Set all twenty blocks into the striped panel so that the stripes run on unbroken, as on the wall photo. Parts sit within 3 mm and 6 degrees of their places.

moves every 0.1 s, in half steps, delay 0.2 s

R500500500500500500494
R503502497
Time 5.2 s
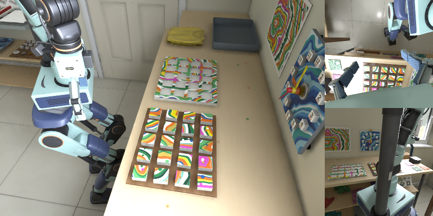C544 R438614371493600500482498598138e382520430

R507504496500502500484
R522512492
R538524483502504499500
R547528478502506499488
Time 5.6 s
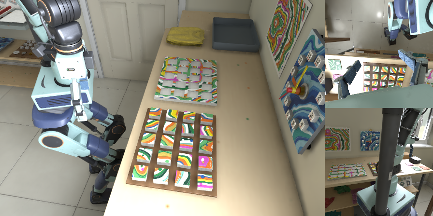C544 R440615370493600501483498599122e384520430

R543524479499506498500e671498564
R535518480496504498500e644512550
R528520481499504498500e598518518
R528522481499504498500
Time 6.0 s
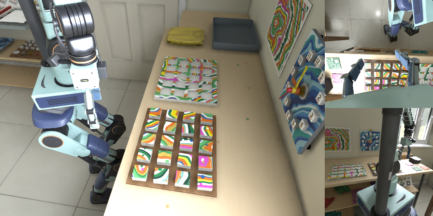C544 R448620366494600501487498599109e412518438

R529520485499504498500
R531522484499504498489
R550536475500508497500
R578556462499512496478
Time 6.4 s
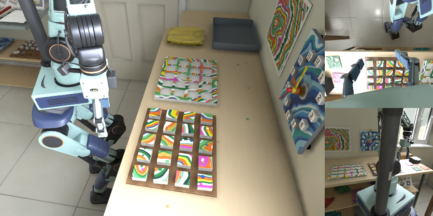C544 R455624363495600501490499599109e430522440

R591570453499512496500
R593572451499512496488
R593570451497514497500e587570457
R594570453496514495483e577572457
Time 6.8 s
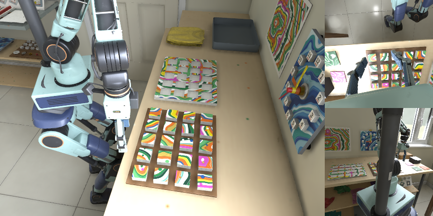C544 R471637354497600501498498600084e449531433

R590566457498512494500e561568460
R579564460498510494489
R559554470497508497500
R537540481497506497500
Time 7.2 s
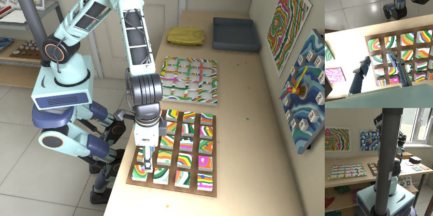C544 R490652344498600501508499600062e466547422

R518522490
R506510498
hold
hold
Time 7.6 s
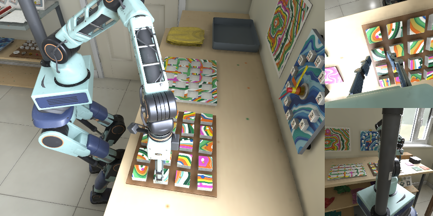C544 R497660340500600500511500599058e471556417

hold
hold
R499514498
R500528497
R500534497
